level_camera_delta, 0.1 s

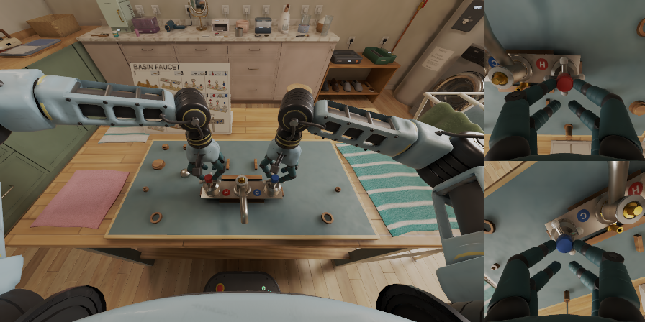R 111 413 285, 0 100 0, -90 0 44, 21, tips 19 -18 131, 19 19 131, -19 14 130, -19 -13 130. L -102 412 288, 0 100 0, -100 0 -1, 21, tips 19 19 130, 19 -19 131, -19 -14 130, -19 14 130. Base. Head 0 51. Camera 534, 0 78 63, 100 0 0

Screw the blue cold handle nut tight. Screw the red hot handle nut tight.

R500500500500500500483t500519492i500472487m500477488r500523488 L500500500500500500482t500482493i500527487m500523488r500477488 B500500500
